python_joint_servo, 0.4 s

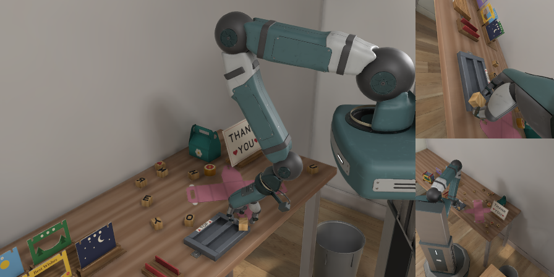R joints 19 72 137 -69 -23, 358 -100 46, 0 -25 -97, 100 -1 0, 21, tips 15 21 124, 15 72 126, 6 43 74. Torso joints 829. Base. Camera 347 900 811, 9 -89 -45, -100 -9 -3
arm.servo_j([0.325, 1.264, 2.386, -1.197, -0.404])
arm.gripper.move(0.021)
arm.move_thumb(0.015, 0.021, 0.124)
arm.move_index(0.015, 0.072, 0.126)
arm.move_middle(0.006, 0.043, 0.074)
torso.move(0.829)
base.move(0.000, 0.000, 0.000)

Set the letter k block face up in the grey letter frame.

arm.servo_j([0.325, 1.290, 2.364, -1.201, -0.405])
arm.gripper.move(0.008)
arm.move_thumb(0.015, 0.030, 0.124)
arm.move_index(0.015, 0.064, 0.126)
